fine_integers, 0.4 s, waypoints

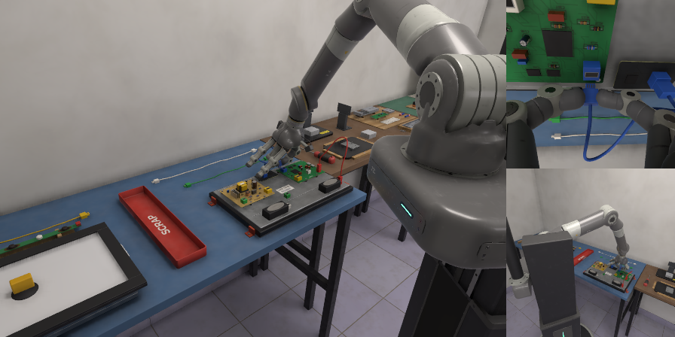R 225 -647 858, 21 -19 -96, 82 57 6, 11, tips 0 -18 157, 30 126 155, 0 16 160, -30 126 156. Base. Camera 436 501 1447, -9 -88 -46, -100 9 3
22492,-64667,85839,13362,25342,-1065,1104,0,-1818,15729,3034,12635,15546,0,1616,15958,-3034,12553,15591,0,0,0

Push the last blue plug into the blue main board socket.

22190,-64238,85604,13349,25323,-1106,0,0,71,14453,3034,12650,15544,0,-1438,13772,-3034,12583,15563,1,-1,-2
